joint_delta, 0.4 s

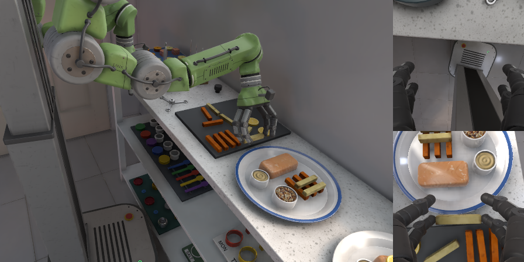R joints -9 -22 75 49 105 127 -49, 490 -257 80, 6 -48 -88, -99 -12 0, 67, tips 18 -42 146, 18 41 147, -18 44 146, -18 -45 146. L joints -5 -61 31 139 125 141 -127, 183 188 70, 0 0 -100, 22 -98 0, 126, tips 18 74 147, 18 -74 147, -18 -74 147, -18 74 147. Torso joints 812. Base. Camera 30 -806 565, 35 74 -58, 93 -37 9

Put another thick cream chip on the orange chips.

R612610404463549357484500t500500500i500500500m500496500r500504500 L499500500500499500500500
